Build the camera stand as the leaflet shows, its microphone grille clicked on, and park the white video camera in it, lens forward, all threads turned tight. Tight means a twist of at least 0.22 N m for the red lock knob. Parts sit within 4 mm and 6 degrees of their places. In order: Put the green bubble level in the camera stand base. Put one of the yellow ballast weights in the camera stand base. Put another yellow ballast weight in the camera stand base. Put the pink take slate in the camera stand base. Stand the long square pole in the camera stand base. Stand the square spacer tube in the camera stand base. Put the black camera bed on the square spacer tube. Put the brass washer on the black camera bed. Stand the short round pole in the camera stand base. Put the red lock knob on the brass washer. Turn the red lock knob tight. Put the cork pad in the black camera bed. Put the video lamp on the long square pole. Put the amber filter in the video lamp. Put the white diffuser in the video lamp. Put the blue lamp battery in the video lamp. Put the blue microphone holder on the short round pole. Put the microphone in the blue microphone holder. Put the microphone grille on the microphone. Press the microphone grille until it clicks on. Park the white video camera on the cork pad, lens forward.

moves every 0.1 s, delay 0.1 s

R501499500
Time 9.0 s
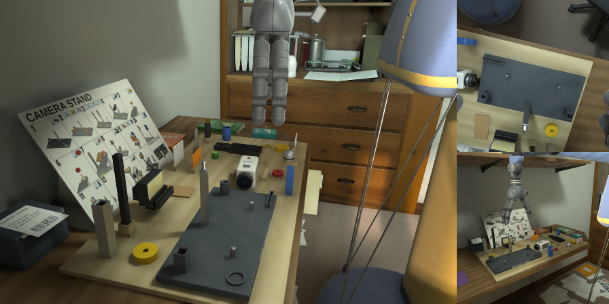C523 R514533400500600500490500401152t500408677i515590678m485590678e510424504

B499504503
B496514512
B491528523
B487540533
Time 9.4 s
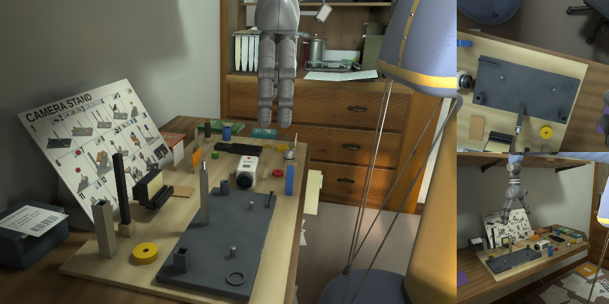C523 R516532394500600500492500400152t500408677i515590678m485590678e510425500

B485548540
B483552544
B483552543
B484548540
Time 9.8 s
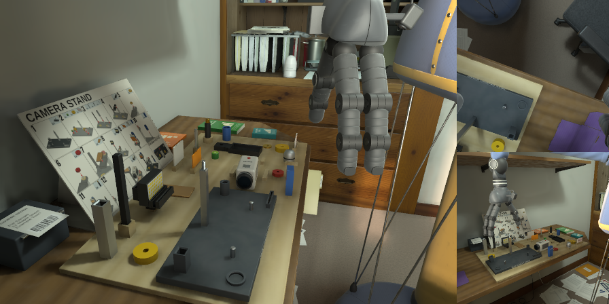C523 R535533353500600501504501400152t500408677i515590678m485590678e515425462

B487539533
B491528524
B496514511
R499498505
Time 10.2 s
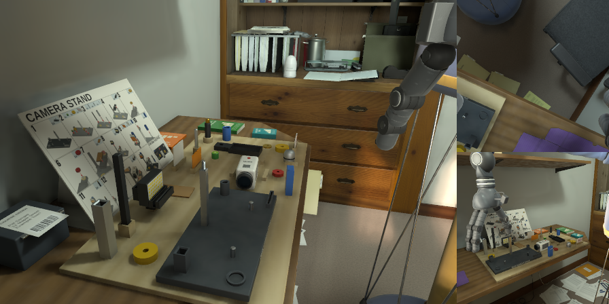C523 R550533328500600501513501401152t500408677i515590678m485590678e521424432

hold
hold
hold
hold
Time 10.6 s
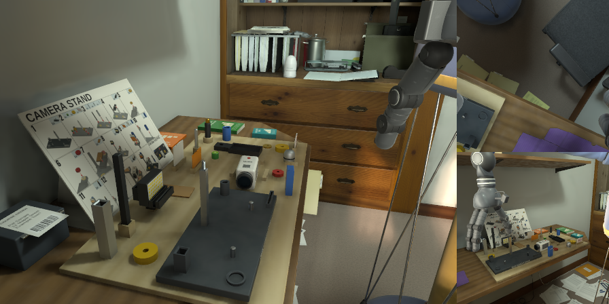C523 R549533330500600500513500401152t500408677i515590678m485590678e522424430

hold
hold
hold
hold
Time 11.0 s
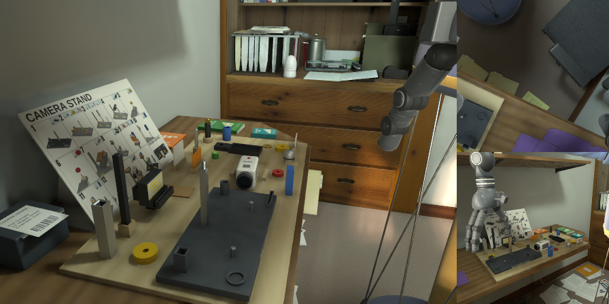C523 R550533329500600501513501401152t500408677i515590678m485590678e522425430

hold
hold
hold
Re500502501
hold
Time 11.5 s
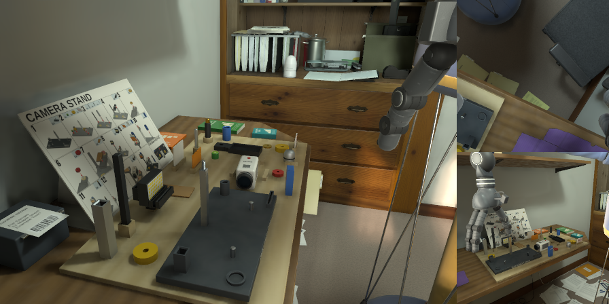C523 R550533329500600501513501401152t500408677i515590678m485590678e522425430

R501498501e500504501
Re500505502
Re501506502
Re501505501
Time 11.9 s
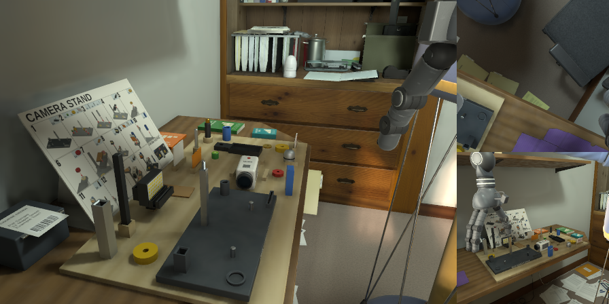C523 R550533329500600500513500401152t500408677i515590678m485590678e522426430

Re501506501
Re501507502
Re502507502
Re502507502
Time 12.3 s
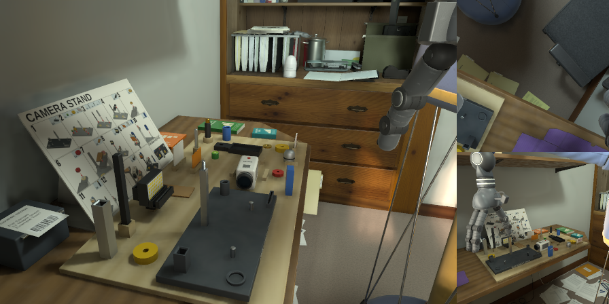C523 R550533329500600500513501401152t500408677i515590678m485590678e523428431

R501498500e502508502
Re502509502
Re503509502
Re503509502
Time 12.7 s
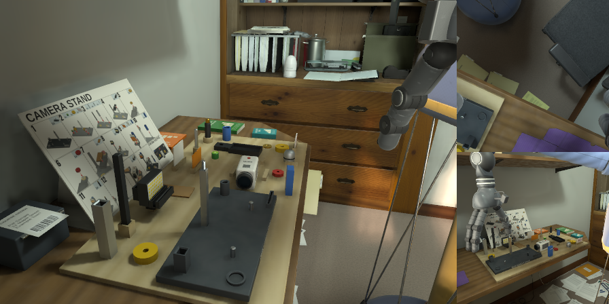C523 R550532329500600500513500401152t500408677i515590678m485590678e524431432

Re503509502
Re503509502
Re504509502
Re504509502
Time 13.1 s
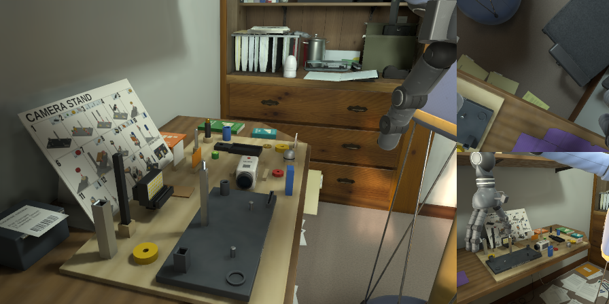C523 R550532329500600500513500401152t500408677i515590678m485590678e526434433

Re505507502
Re506505502
Re506505502
Re506505502
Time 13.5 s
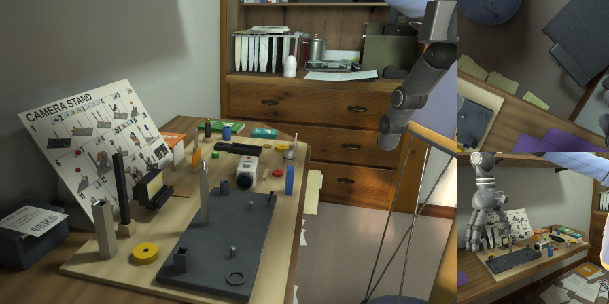C523 R550532329500600500513500401152t500408677i515590678m485590678e528437434

Re507505502
R501499501e508504502
Re508505502
Re508505502
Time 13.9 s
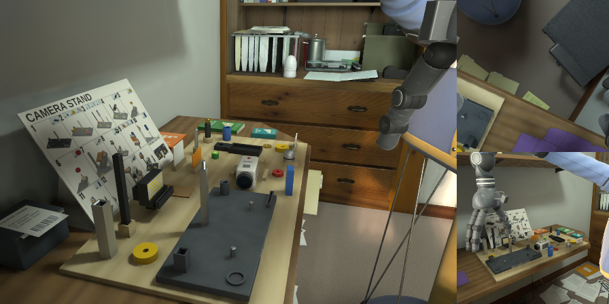C523 R550532329500600501513501401152t500408677i515590678m485590678e531438435

Re508505502
Re509505502
Re509506502
Re509506501
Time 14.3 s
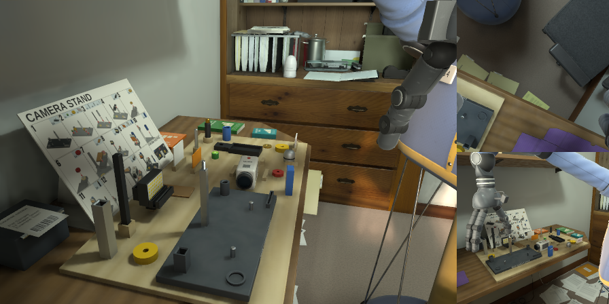C523 R550532329500600500513500401152t500408677i515590678m485590678e535440436

Re509506501
R500499500e510506501
Re510507501
Re510507501
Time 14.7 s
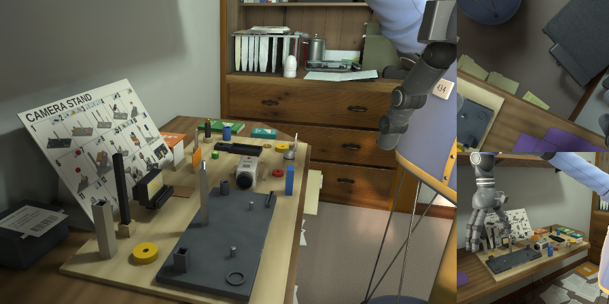C523 R550532329500600500513500401152t500408677i515590678m485590678e540442437

Re509506501
Re508504500
R501500501e506504500
Re505505500
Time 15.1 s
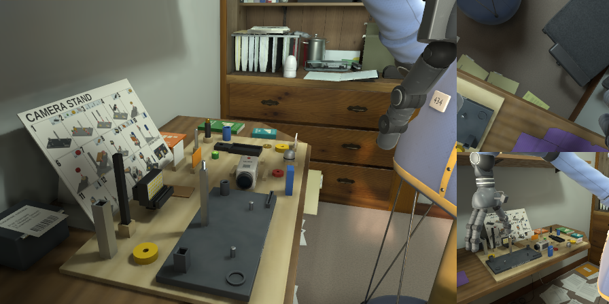C523 R550532329500600500513500401152t500408677i515590678m485590678e544444438

Re505504500
hold
Re503503499
R501500500
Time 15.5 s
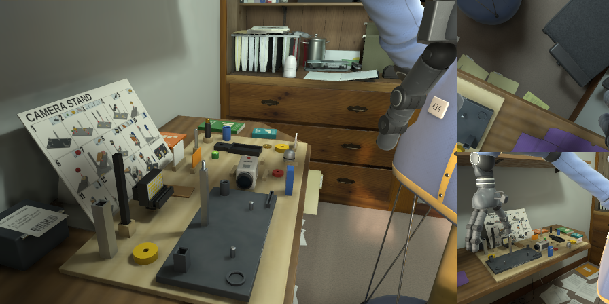C523 R550532329500600500513500401152t500408677i515590678m485590678e546445438

hold
hold
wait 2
R501499501
R501499502
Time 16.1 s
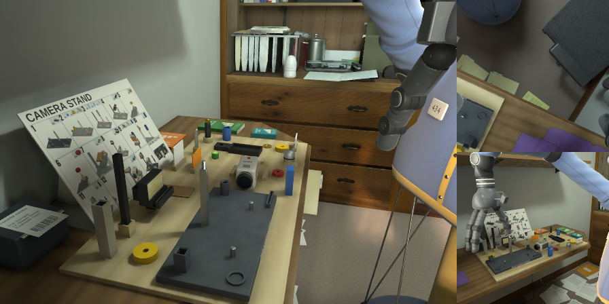C523 R550533329500600500513500401152t500408677i515590678m485590678e547445438

R500499503 B500502501
R499499505 B500503503
R498499506500501500500 B500503503
R497499508 B500504504
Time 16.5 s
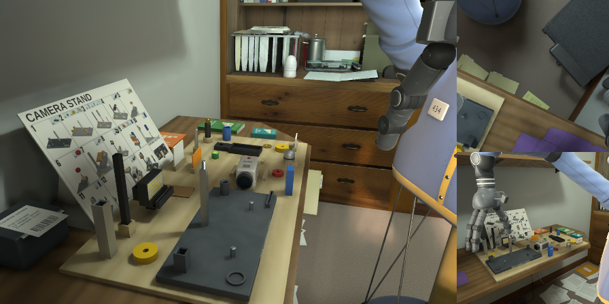C523 R550533329500600500513500401152t500408677i515590678m485590678e546445438

R496499510500501500500 B500505505
R496500511 B501506506
R496500512500501500500 B501507506
R495499514500502500500 B500508507
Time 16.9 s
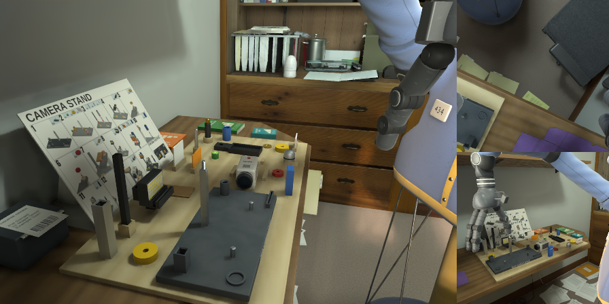C523 R550533329500600500513500401152t500408677i515590678m485590678e544445438

R494499516501502500500e496499514 B500509508
R494499516501502500500 B500509509
R493499518500502500500 B500510509
R492499520500502500500 B501511510
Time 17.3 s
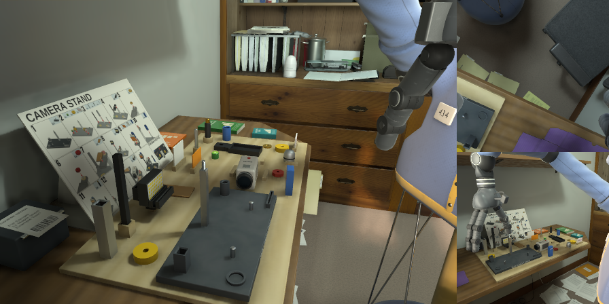C523 R550533330500600501513501401152t500408677i515590678m485590678e542445438

R491499520500502500500 B501511511
R491499521500502500500e492498520 B500512511
R491499523501502500500 B500513512
R491498523501503500500 B501513513
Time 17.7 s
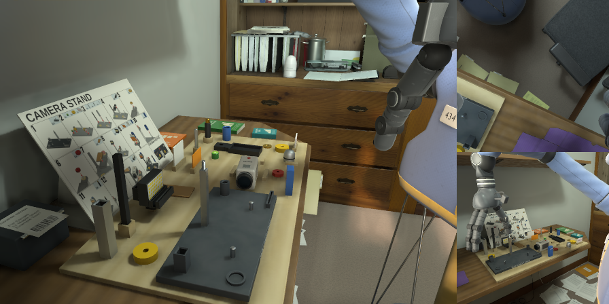C523 R549533330500600500513500401152t500408677i515590678m485590678e538445438

R490500524500503500500 B501514513
R488500526500503500500e490500526 B500515513
R489499527501503500500e492498526 B500515514
R490498527501503500500e491499525 B501515514
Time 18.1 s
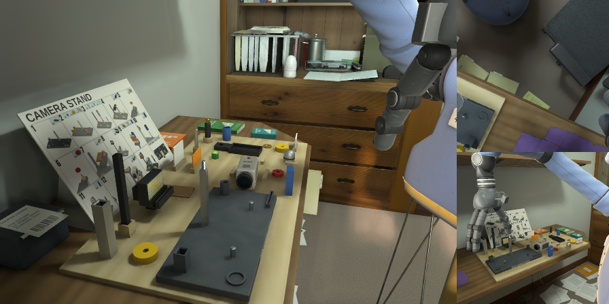C523 R549533330500600500513500401152t500408677i515590678m485590678e534445438

R488499528500503500500e490501527 B501516515
R487500527500503500500e490501528 B500516515
R488499528501503500500e491501528 B500517515
R489498529501503500500e492500529 B501517516
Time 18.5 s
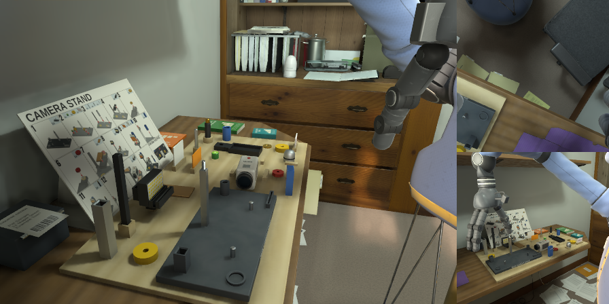C523 R549533330500600500512500401152t500408677i515590678m485590678e531444438

R488499530501503500500e492501530 B501517516
R487499530500503500500e492501531 B500517516
R487499530500503500500e493501531 B500517516
R488499530501503501500e494501529 B501517516
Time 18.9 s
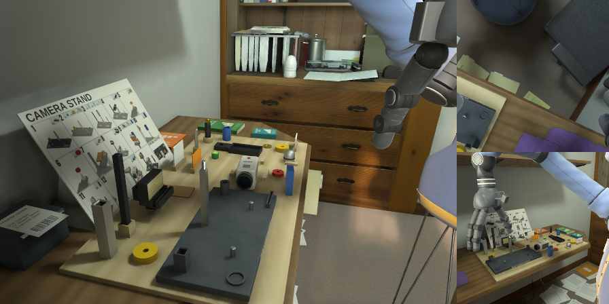C523 R549533331500600500513500401152t500408677i515590678m485590678e528444438

R488499530501504500500e494501530 B501517516
R487499528501504500500e495501531 B501517516
R488499530500503500500e495502531 B500517516
R488499529500503500500e496502531 B500517515
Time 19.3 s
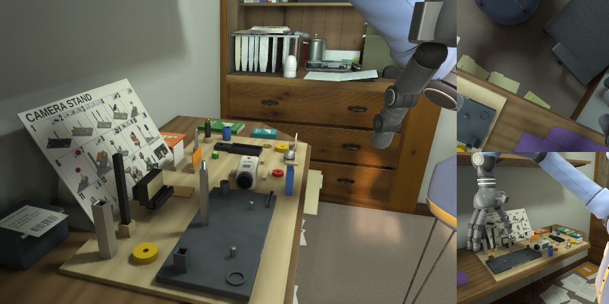C523 R549533331500600500512500401152t500408677i515590678m485590678e526444437

R488499529501503500500e497501530 B501517515
R488499528501503500500e497501529 B501516515
R488499528501503500500e498501530 B500516515
R489498528500503500500e499501530 B500516515
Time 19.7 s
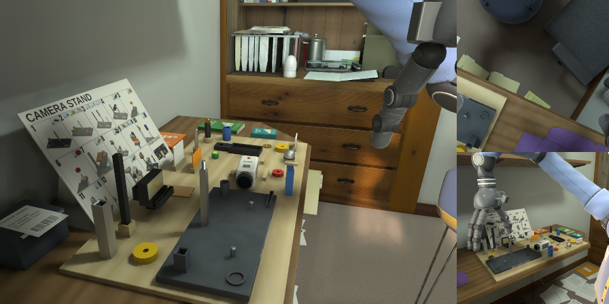C523 R548533331500600500512500401152t500408677i515590678m485590678e526444437

R491499527500503501500e499502529 B501516514
R490499526501503501500e499502527 B501515514
R489499525501503500500e500501527 B501514514
R490498524501503500500e500501527 B500514513
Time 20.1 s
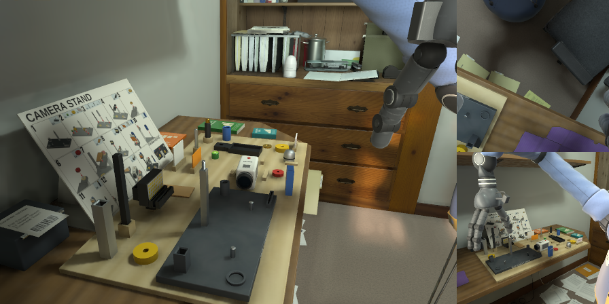C523 R549533331500600500512500401152t500408677i515590678m485590678e526445437

R491499524500503500500e500502526 B500514512
R492499522500502500500e500502525 B500513512
R492498521500502500500e502501523 B501512512
R492499519501502500500e502501521 B501511511
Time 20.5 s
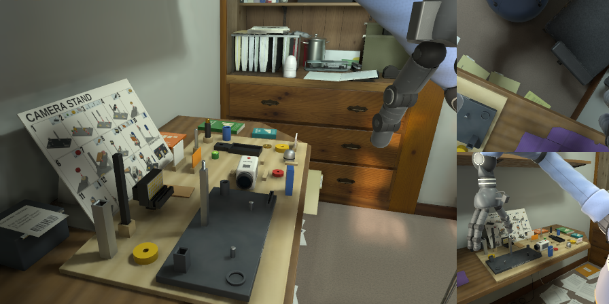C523 R549533331500600500512500401152t500408677i515590678m485590678e528445438

R492499518501502500500e501502520 B500511510
R494499517500502501500e501502519 B500510509
R495499516500502501500e502502519 B501509508
R495499514e502501517 B501508507
